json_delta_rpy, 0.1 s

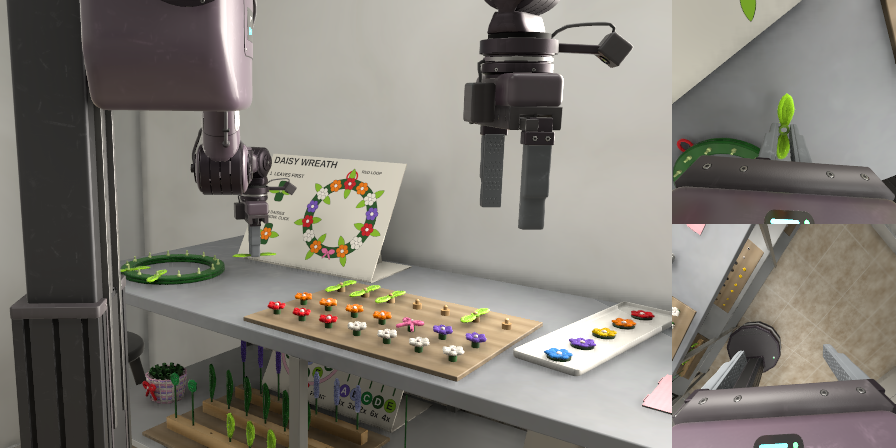R 393 -327 331, 0 0 -100, 0 -100 0, 110. L 116 648 67, 0 0 -100, 21 -98 0, 15. Base. Camera 176 -974 434, 8 98 -18, 100 -8 1

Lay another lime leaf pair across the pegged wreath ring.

{"left": {"position": {"x": -18.8, "y": 15.3, "z": -0.1}, "rotation": {"roll": 0.1, "pitch": 0.2, "yaw": -2.0}, "grip": 0.08}}
